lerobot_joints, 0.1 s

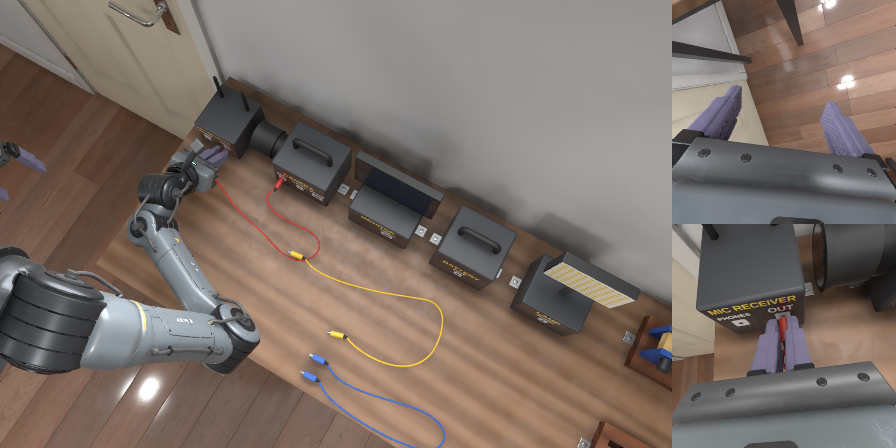R joints 8 29 -63 103 53 -54 -155, 472 -159 938, 76 -12 -64, -16 -99 0, 11. L joints -28 -8 -1 134 40 -108 11, 250 206 982, 4 -33 -94, -79 57 -23, 94. Torso joints 674. Base. Camera 90 -600 2110, 26 11 -96, 36 -93 -1
{"right_j1.pos": 8.4, "right_j2.pos": 28.6, "right_j3.pos": -62.6, "right_j4.pos": 102.6, "right_j5.pos": 53.2, "right_j6.pos": -54.0, "right_j7.pos": -154.7, "right_grip.pos": 11, "left_j1.pos": -28.2, "left_j2.pos": -8.1, "left_j3.pos": -0.9, "left_j4.pos": 133.8, "left_j5.pos": 39.9, "left_j6.pos": -108.2, "left_j7.pos": 10.9, "left_grip.pos": 100, "t1.pos": 673.7, "forward.pos": 0.0, "left.pos": 0.0, "turn_left.pos": 0.0}

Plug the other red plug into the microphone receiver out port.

{"right_j1.pos": 9.3, "right_j2.pos": 28.4, "right_j3.pos": -61.4, "right_j4.pos": 101.5, "right_j5.pos": 50.8, "right_j6.pos": -53.3, "right_j7.pos": -153.2, "right_grip.pos": 0, "left_j1.pos": -27.7, "left_j2.pos": -8.0, "left_j3.pos": -0.9, "left_j4.pos": 133.6, "left_j5.pos": 39.8, "left_j6.pos": -108.3, "left_j7.pos": 11.2, "left_grip.pos": 100, "t1.pos": 673.6, "forward.pos": 0.1, "left.pos": 0.0, "turn_left.pos": 0.0}
